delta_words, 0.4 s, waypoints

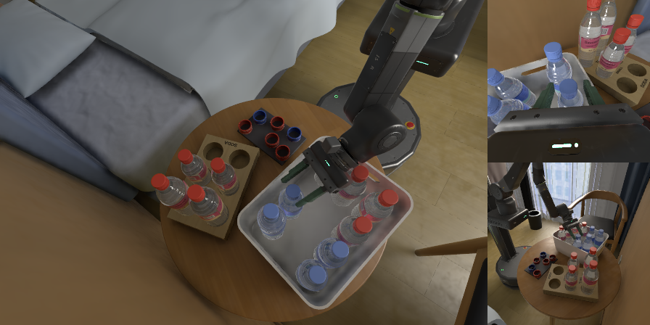R 48 584 186, -76 54 -36, -43 0 90, 57. Camera 1450, -11 90 41, 99 12 0

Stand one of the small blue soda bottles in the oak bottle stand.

R down 1 close 26
